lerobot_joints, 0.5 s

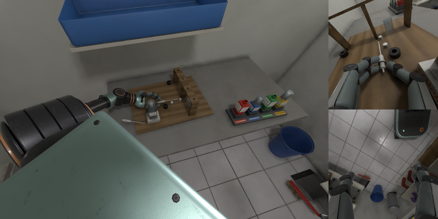R joints -6 77 124 76 -92 -57, 375 -404 184, 0 0 -100, 0 100 0, 126, tips 0 -75 146, 12 74 147, -12 74 147. L joints -19 49 84 124 -36 -23, 480 407 28, 72 -51 -47, -67 -66 -33, 17, tips 0 17 145, 12 -16 147, -12 -16 147. Torso joints 741. Base. Head 40 55. Camera 108 46 691, 44 37 -82, 64 -77 0
{"right_j1.pos": -5.9, "right_j2.pos": 76.6, "right_j3.pos": 123.6, "right_j4.pos": 75.7, "right_j5.pos": -92.4, "right_j6.pos": -57.4, "right_grip.pos": 100, "right_thumb_x.pos": 0.0, "right_thumb_y.pos": -74.9, "right_thumb_z.pos": 145.6, "right_index_x.pos": 11.5, "right_index_y.pos": 73.7, "right_index_z.pos": 146.7, "right_middle_x.pos": -11.5, "right_middle_y.pos": 73.7, "right_middle_z.pos": 146.7, "left_j1.pos": -19.0, "left_j2.pos": 48.6, "left_j3.pos": 83.9, "left_j4.pos": 123.8, "left_j5.pos": -36.2, "left_j6.pos": -22.9, "left_grip.pos": 13, "left_thumb_x.pos": 0.0, "left_thumb_y.pos": 17.5, "left_thumb_z.pos": 145.1, "left_index_x.pos": 11.5, "left_index_y.pos": -16.0, "left_index_z.pos": 146.6, "left_middle_x.pos": -11.5, "left_middle_y.pos": -16.3, "left_middle_z.pos": 146.5, "t1.pos": 740.9, "forward.pos": 0.0, "left.pos": 0.0, "turn_left.pos": 0.0, "pan.pos": 39.9, "tilt.pos": 55.1}

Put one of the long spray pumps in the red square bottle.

{"right_j1.pos": -5.9, "right_j2.pos": 76.7, "right_j3.pos": 123.6, "right_j4.pos": 75.7, "right_j5.pos": -92.4, "right_j6.pos": -57.4, "right_grip.pos": 100, "right_thumb_x.pos": 0.0, "right_thumb_y.pos": -74.9, "right_thumb_z.pos": 145.6, "right_index_x.pos": 11.5, "right_index_y.pos": 73.6, "right_index_z.pos": 146.8, "right_middle_x.pos": -11.5, "right_middle_y.pos": 73.6, "right_middle_z.pos": 146.8, "left_j1.pos": -18.5, "left_j2.pos": 48.1, "left_j3.pos": 83.6, "left_j4.pos": 122.9, "left_j5.pos": -36.4, "left_j6.pos": -22.4, "left_grip.pos": 9, "left_thumb_x.pos": 0.0, "left_thumb_y.pos": 14.5, "left_thumb_z.pos": 146.1, "left_index_x.pos": 11.5, "left_index_y.pos": -19.0, "left_index_z.pos": 146.6, "left_middle_x.pos": -11.5, "left_middle_y.pos": -9.3, "left_middle_z.pos": 144.5, "t1.pos": 740.8, "forward.pos": 0.1, "left.pos": -0.2, "turn_left.pos": 0.0, "pan.pos": 39.8, "tilt.pos": 55.1}
